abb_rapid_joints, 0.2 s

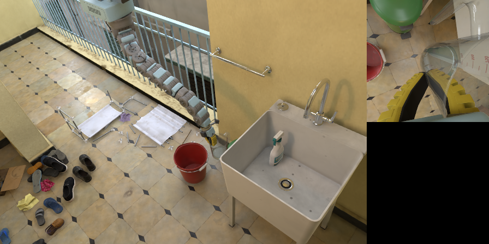R joints 21 24 -11 -1 -9 -16 -87, 844 -30 688, 32 1 -95, 95 2 32, 2. Torso joints 212. Base. Camera 1703 -856 2145, -57 41 -71, 70 70 -15
MoveAbsJ [21.1,23.6,-11.5,-1.2,-8.8,-16.3,-86.8], vmax, fine, tool0;
g_MoveTo 1.6;
Set_torso [212.3];
Set_base [0.0,0.0,0.0];

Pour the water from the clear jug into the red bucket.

MoveAbsJ [22.8,24.3,-12.7,-2.1,-9.1,-15.8,-85.7], vmax, fine, tool0;
g_MoveTo 0.0;
Set_torso [188.4];
Set_base [0.2,0.0,0.0];
